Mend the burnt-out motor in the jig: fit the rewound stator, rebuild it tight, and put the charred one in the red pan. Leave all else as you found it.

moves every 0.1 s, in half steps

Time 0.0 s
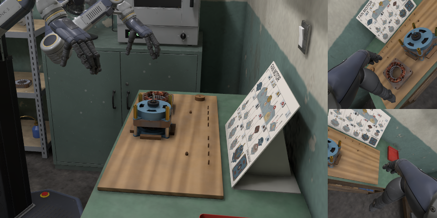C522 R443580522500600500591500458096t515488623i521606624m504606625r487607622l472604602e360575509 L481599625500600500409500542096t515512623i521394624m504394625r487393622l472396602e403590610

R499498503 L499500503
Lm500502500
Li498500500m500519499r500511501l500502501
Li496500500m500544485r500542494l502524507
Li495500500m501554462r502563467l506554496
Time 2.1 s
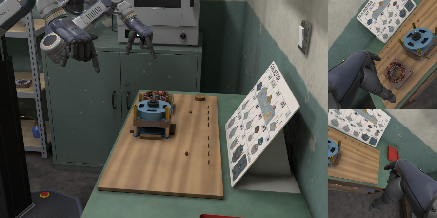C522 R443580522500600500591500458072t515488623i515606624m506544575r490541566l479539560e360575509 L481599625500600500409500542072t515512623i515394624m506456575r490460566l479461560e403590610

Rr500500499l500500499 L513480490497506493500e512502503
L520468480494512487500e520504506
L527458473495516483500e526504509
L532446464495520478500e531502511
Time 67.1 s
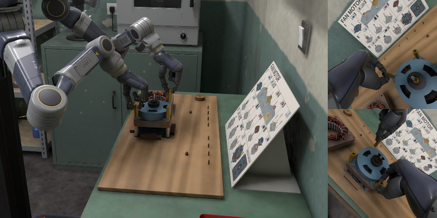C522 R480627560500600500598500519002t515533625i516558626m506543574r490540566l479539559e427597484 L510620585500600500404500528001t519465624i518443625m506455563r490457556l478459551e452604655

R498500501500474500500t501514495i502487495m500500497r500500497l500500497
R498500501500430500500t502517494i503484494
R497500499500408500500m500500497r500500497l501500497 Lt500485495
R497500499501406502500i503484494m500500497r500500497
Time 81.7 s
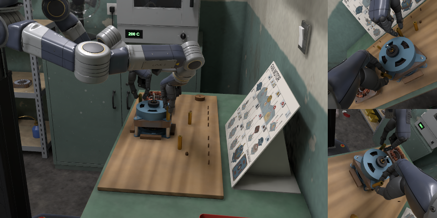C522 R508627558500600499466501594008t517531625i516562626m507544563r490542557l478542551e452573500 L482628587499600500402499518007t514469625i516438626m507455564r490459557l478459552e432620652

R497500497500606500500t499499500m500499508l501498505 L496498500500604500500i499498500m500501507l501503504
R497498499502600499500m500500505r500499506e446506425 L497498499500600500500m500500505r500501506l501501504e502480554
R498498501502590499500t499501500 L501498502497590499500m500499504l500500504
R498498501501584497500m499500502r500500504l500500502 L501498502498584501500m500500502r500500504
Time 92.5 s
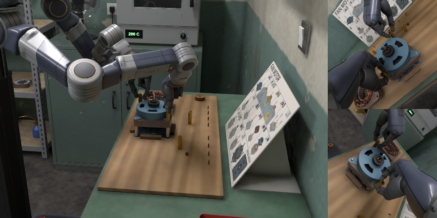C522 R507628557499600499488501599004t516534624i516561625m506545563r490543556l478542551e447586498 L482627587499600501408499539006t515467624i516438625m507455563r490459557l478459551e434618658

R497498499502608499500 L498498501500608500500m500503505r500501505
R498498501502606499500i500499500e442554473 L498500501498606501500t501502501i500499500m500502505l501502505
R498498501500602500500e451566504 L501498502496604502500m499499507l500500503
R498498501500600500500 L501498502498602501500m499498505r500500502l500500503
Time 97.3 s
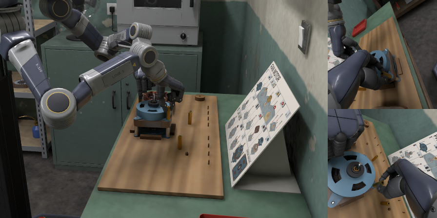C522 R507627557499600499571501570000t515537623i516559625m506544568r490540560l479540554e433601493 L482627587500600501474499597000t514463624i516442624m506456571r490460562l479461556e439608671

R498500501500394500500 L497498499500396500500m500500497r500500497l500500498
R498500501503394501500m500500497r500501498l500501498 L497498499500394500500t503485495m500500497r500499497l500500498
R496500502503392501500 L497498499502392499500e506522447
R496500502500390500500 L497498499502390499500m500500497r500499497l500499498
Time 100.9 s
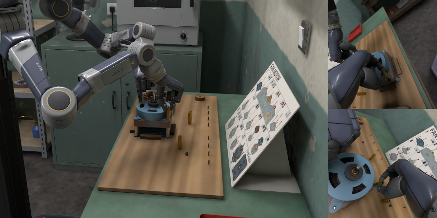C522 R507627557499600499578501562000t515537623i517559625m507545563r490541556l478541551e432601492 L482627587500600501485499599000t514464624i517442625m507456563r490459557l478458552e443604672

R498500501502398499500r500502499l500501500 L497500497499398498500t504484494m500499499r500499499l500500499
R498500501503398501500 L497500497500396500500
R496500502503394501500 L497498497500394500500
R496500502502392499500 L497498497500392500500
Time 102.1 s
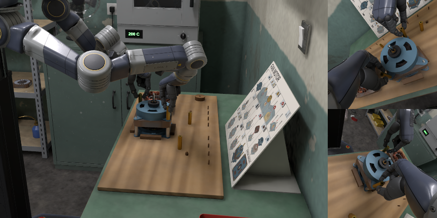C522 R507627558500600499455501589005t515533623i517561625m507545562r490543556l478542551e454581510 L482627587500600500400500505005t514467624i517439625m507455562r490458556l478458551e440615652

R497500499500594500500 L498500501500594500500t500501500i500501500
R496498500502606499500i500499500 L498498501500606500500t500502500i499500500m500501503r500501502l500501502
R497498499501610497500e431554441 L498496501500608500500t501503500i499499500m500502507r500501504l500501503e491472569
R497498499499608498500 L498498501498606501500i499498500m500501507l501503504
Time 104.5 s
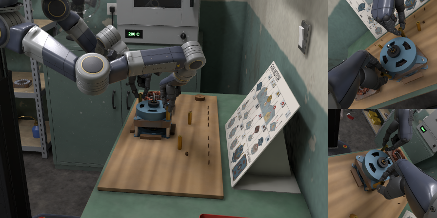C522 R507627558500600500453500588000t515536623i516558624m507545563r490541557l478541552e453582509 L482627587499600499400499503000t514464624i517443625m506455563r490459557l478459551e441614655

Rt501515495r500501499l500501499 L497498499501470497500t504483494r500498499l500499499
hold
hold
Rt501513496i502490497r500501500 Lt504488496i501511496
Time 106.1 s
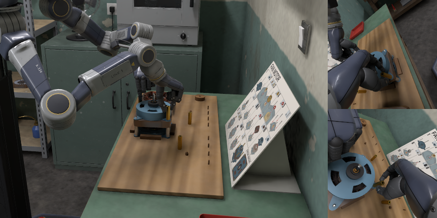C522 R507627557500600500586501550004t515534624i516562625m507544567r490541560l479540555e431603495 L482627587500600501500499600006t515469624i515438626m506457573r490460564l479461558e444601674

R497498499500602500500t501508498i501494499m499499507r500499506l501498505 L497498499498602501500t500495500
R497498499500572500500t501513496i502487497m500500499r500501499l500501499 L497496499498570501500t500498499i500504499
R497500499497532499500t501514495i502485495r500500497l501500497 L500498500498530501500t501492498i502508497m500500499r500500499l500500499
Rt501514495i502486495m500500497r500500497l501500498 Lt501486495i502514495m500500497r500500497l500500497
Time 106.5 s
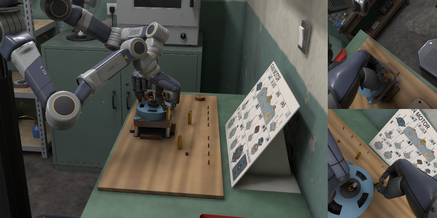C522 R507627558500600500600500509000t515537623i516559624m507544569r490540562l479540556e432607501 L482627587500600500541501591002t515466624i516443625m506456574r490460565l479461559e452596669

R497500499498496501500m500500497r500500497l501501498 L498498501502496499500t502483494i503516493
R497500499501462502500m500500497l500500498 L497498499502462499500i503515494m500500497r500500497l501499497
R497500499501420502500m500500497r500501497l500500498 L497500499500420500500i503516494m500500497r500500497
R497500499500398500500 L496498500500398500500m500500497l501499498e443536534
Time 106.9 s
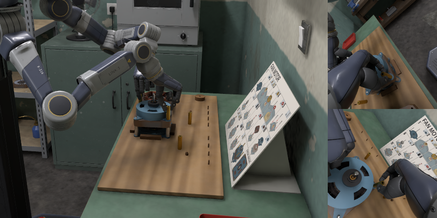C522 R507627558499600499588501548000t515537623i516559624m507544566r490541558l479540553e431605497 L482627587500600500502500600000t515465624i517443625m506456569r490460561l479460555e447599672

R497500499500394500500m500501497r500501498l500501498 L496498500500396500500m500500497r500500497l500500498
R497500499502394499500 L497500499500396500500
R497500499503394501500 L497500499500396500500m500500497r500499497l500500498
R498500501503394501500t502514495r499501499l500501499 L496498500502394499500
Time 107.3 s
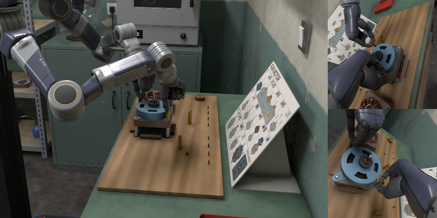C522 R507627557499600499527501596000t515537623i516559624m507545563r490542557l479541552e437597495 L482627587499600500430499571000t514465624i517443625m506456566r490459558l479460553e438607673

R498500501502392499500 L497498497502392499500t503485495m500500497l500499498
R499500503500390500500 L497500497501390497500m500500497r499499499
R497500503501390502500t502513495r500501499 L497498499501390497500t504485495i502515494e539512409
R497500503501420502500t501507498i501494498 L495498498502420499500t502493498i501507498m500499500r500499500
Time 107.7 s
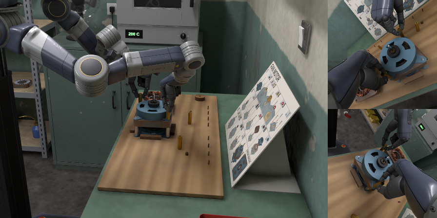C522 R507627557500600500450500586000t516536624i516558624m507545563r490543556l478542551e452583508 L482627587500600499400500499001t514465624i517443625m507456563r490458557l478459551e442613657

R497498503500466500500t499500500i500501500r500499500 L497498497502466499500t500501500i500499500m500500502r501501501l500501501
Rt499499500i500502500r500499501 Lt500501500i500498500
R494500502500502500500t499499499i500503500 L496498500502502499500t501502500i500497500
R496500502500530500500t499500499e485514471 L497500499503530501500t501503500i500497500
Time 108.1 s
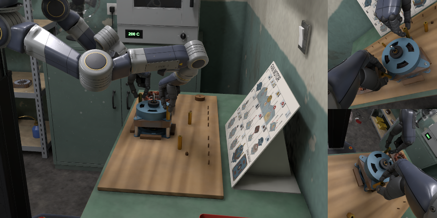C522 R507627558500600500446500584005t516533624i516561624m507545563r490542557l478542551e455581512 L482627587500600500400500495005t514467624i517440626m507456565r491459558l478460552e444613653

R498500501500572500500i499500500 L498500501501572502500t500503500
R497500499500598500500i500499500 L496500502500598500500i499498500m500500502r500500502l501500502e469488583
R496498500500606500500t500501500 L496498502500608500500t500501500i499498500r500502503l500500503
R496498500500608500500i500499500 L496498502498608501500m500502504r499501505l500501503
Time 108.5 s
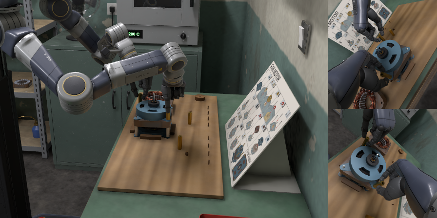C522 R507627557499600499516501599004t515534623i516561624m507545563r490542557l478542551e443592498 L482627587500600501423499563008t514470624i516437626m507456567r491460560l478460554e439610668

R497498499499606498500e441546464 L498498501498606501500i499499500m500502505r499500504l500500502
R497498499499604498500 L501498502498604501500r500500503l500500502
R498498501502602499500 L501498502498602501500r500500502
R498498501502600499500t500501501i499503501m500499511r500498509l501497509 L500498500498602501500t501496501i501506500m500499504r500500503l501501504
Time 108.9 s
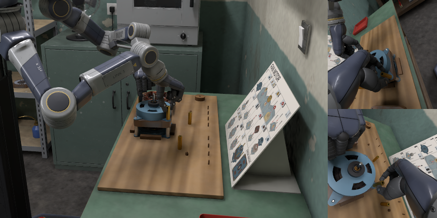C522 R507627557500600500582500558004t515534623i516561625m507544563r490542557l478541552e432602493 L482627587500600501490499599008t514470624i515436626m507458571r490460564l478460557e443601675

R496500500500602500500 L499498498498604501500l501501503
R497498499500588500500t501503499i501496499l500499506e514510533 L497498499498588501500t500495500
R498498501499548498500t501510497i502487496m500501500r500501499l500501499 L497498499498546501500t500497499i500504499m500499500
Rt502515494i503482494m500500497r500500497l501500497 Lt501490496i501509496m500500498r500499498l500499498
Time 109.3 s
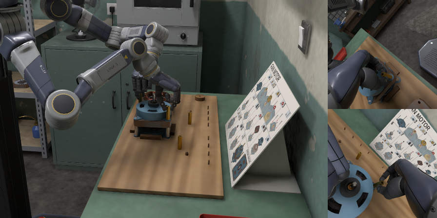C522 R507627557501600500599499511000t515536623i516560624m507544572r490540564l479539558e433605498 L482627587500600500539500592002t515467625i516442626m507457574r490460566l479461559e453595670

Ri502486495r500500497l501500497 L497498499500502500500t501485494i502515494m500500497r500500497l501500497
Rm500500497r500500497l501500498 Lt502483494i503515494m500500497r500500497l501500497
Rm500500497r500500497l501500498 Lm500500497r500500497l501500498
Ri502486495m500500497r500500497l500500498 Lm500500497r500500497l500500498
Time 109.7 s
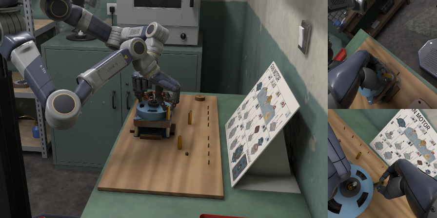C522 R507627557500600500599500511000t515537623i516559624m507544568r490540560l479539555e433605499 L482627587500600500540500592000t515465624i517443625m507457570r490460562l479461556e453595670

R497500499500498500500m500500497r500501497l500500498 L496498500500496500500m500500497r500500497l500500498
R497500499499464503500 L496498502500464500500m500500497r500500497l500500498
R497500499499422503500m500500497r500501498l500501498 L496498502500422500500e454524535
R497500499500402500500 L496498500501402497500m500500497r500499497l500499498
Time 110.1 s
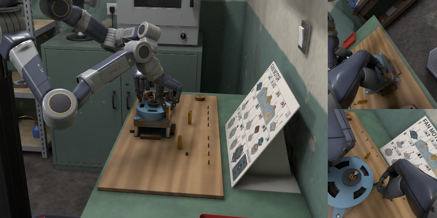C522 R507627557499600499592501539000t515537623i516559624m507544566r490541558l479540553e432603495 L482627587499600500511500599000t514465624i517443625m507456567r490460559l479461554e448598674

R498500501502400499500 L496498500501400497500
R498500501503398501500m500501498r499501499l500501499 L497498499500398500500t504485495m500500497
R498500501501396502500 L497498499500396500500m500499498r499499499l500499499
R498500501500394500500 L497498499499394498500
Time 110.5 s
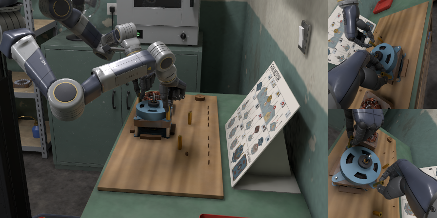C522 R507627557499600499528501596000t515537623i516559624m507545563r490542556l478541551e437596494 L482627587499600501431499572000t514465624i517443625m507456564r490459557l478459552e439605674

R496500502502392499500r500502499l500501499 L497498499499392498500
R496500502502392499500 L497498499500390500500m500499499r500498499l500499499e529524422
R496500502500390500500 L497498497502390499500
R496500502500414500500t501507498i501494498r500499500 L497498497501416497500t502492498i500507498r500499500
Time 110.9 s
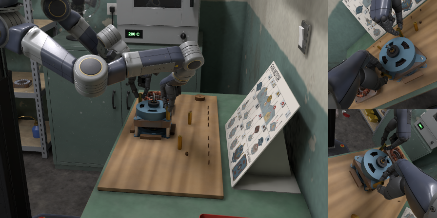C522 R507627557500600500458500591000t515536623i516558624m507545563r490543556l478542551e452583507 L482627587499600500400499509001t514465624i517443625m507455563r490457556l478458551e443612658

R494498502t500501500i500501500l500500501 L495498498501460497500t501500500i500500501m500501501r500501501l500501501
Rt500499500i500502500 L496498500t501501500i500498500
Ri500502500 L497498499503502501500t501503500i501498499r500501500
R496500502498526501500t500500499e490510478 L497498499503528501500t500503500i500498499
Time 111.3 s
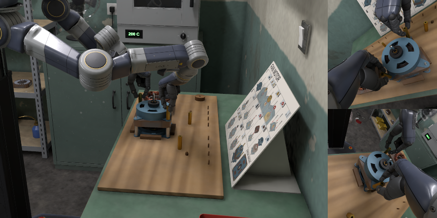C522 R507627558500600500445500584004t515533624i516560624m507545563r490542556l478542551e455580511 L482627587500600500400500495005t514467624i518440625m507456564r490458557l478459552e445612653

R498502501498568501500t500501499 L498500501500568500500e479490563
R497500499500596500500 L499500503500596500500m500500501r500500501l501500501
R497498497499606498500t500502500i500499500 L496498502500606500500i499498500m500501505r500502503l500500503
R497498497499608498500 L496498500498608501500t501501500m500501507r500501506l500501503e486466574
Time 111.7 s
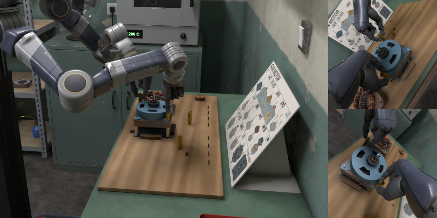C522 R507627557499600499514502599004t515534623i516561624m507545563r490542556l478542551e443591497 L482627587500600501421499562007t514469624i517438625m507457567r490460559l478459554e440609669

R498498501501606497500 L498498501498606501500i499498500m500501507r500501504
R498498501502606499500e448556492 L501498502498604501500i499499500m499500505l501502503
R497498499502606499500 L501498502498604501500r500500502l501501503
R497498499500604500500t500500501i499503501m499499512r500498510l501497508 L501498502498606501500t500496500i499503500m500499502r500500504l501500504
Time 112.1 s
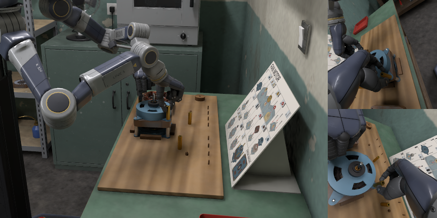C522 R507627557500600500581500558003t515535623i516561625m507545563r490542556l478542552e432602494 L482627587500600502489498599008t515469624i516437625m506457573r490460563l478461557e444599677

R497498499500604500500t500503499i500497499m499499511r500498509 L500498500496606502500
R497500499499590498500t501509497i501490497m500500505r500500504l501499503 L499498498496588502500t500496500i500503500
R497500499497552499500t502514495i503484495m500500497r500500497l501501497 L499498498498550501500t500499500i501504500
R497500499498518501500t501512496i502486495r500500497l501501497 L497498499500518500500t500496499i500503499
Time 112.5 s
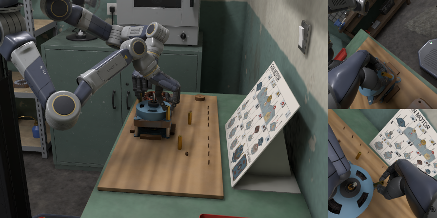C522 R507627558500600500600500510000t515537623i516559624m506544570r490540562l479540556e432606500 L482627587500600500541500591003t515467624i516440625m507456574r490460566l479461559e453593671

Rt501513496m500500497r500500497l501501498 Lt501490497i501509497m500500497r500499498l500500498
R496500500500480500500m500500497r500501497l500501498 L496498500502480499500t502484494i503514494r500500497
R497500499498438501500m500500497l500500498 L496500500502438499500i502513495m500500497r500500497l501500497e465518530
R497500499498406501500m500500497r500501497l500500498 L496500500500406500500t502485495i502513495m500500497r500500497
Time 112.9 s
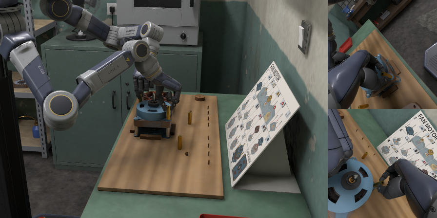C522 R507627558500600499592501539000t515537623i516559624m507544566r490541559l479541553e431605497 L482627587500600501512499599000t515464623i516442624m507456571r490460563l479460557e450595673

R497500499501396502500 L496498500499396498500m500500497r500500497l501499498
R497500499503396501500m500501497l500501498 L497498499499396498500m500500497r500500497l500500498
R498500501503396501500r500501499 L497498499500396500500t503485495m500500497r500500497l500500498
R498500501503394501500 L497498497500394500500
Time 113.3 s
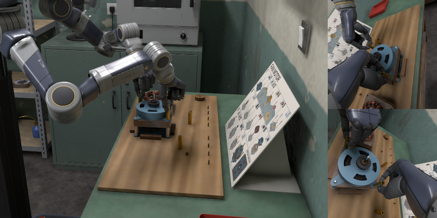C522 R507627557499600499537501593000t514537623i516559624m507545563r490542557l478542551e436598494 L482627587499600501438499578000t514464623i516442624m507456567r490460559l479460554e440603676

R498500501502392499500 L497498497499392498500m500500497r500499497l500499498
R498500501502390499500 L497498499499390498500e521530428
R497500503500390500500 L497498499501388497500t504485495m500500497l500499498
R497500503500400500500t503513495 L497498497501398497500
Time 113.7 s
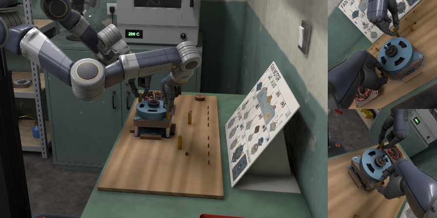C522 R507627557500600500457501590000t515537623i516559624m507545563r490543556l478542551e450585505 L482627587500600500400500508000t514464624i516442624m507456564r490459557l478459552e444610662

R497498503501440502500 L497498497501440497500m500499499r499499499l500499499e525502441
L497498499502480499500
R494500502 L497498499
Lr500498499
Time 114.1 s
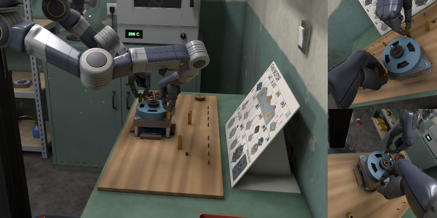C522 R507627558500600500442499581000t516536623i516558624m507545563r490543556l478542551e455580512 L482627587500600500400500490000t515464624i516442624m507455563r490458556l478458551e447610654

Rt501510497i501492498 Lt502490497i501509497r500499500
Rt500503499i500498499 L497498499500502500500t501497499i501503499
R494498502499502498500t500499500i500501500 Lt500501500i500499500r500501500
R494500502499504498500t500499500i500502500 L497498499499502498500t500502500i500498500r500501500
